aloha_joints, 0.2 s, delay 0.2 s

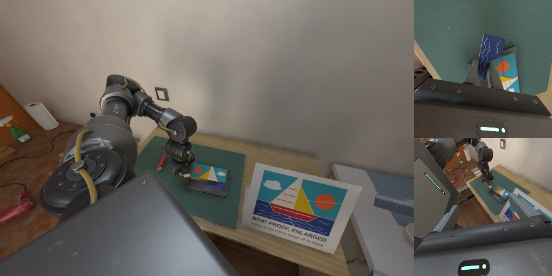R joints 133 51 -123 144 -2 13 -77, 323 -59 1398, -9 91 -41, 100 9 0, 110. L joints 90 69 -119 138 -77 -31 70, 317 443 1038, 12 18 -98, 99 1 12, 22. Torso joints 929. Base. Camera 107 62 1631, 51 54 -67, 73 -69 0
[1.574, 1.208, -2.076, 2.406, -1.351, -0.544, 1.213, 0.20, 2.319, 0.887, -2.149, 2.509, -0.037, 0.232, -1.350, 1.00, 0.929, 0.000, 0.000, 0.000]

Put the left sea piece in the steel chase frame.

[1.644, 0.801, -2.219, 2.243, -1.334, -0.264, 1.854, 0.00, 2.316, 0.885, -2.157, 2.512, -0.033, 0.225, -1.358, 1.00, 0.931, 0.000, 0.000, 0.000]
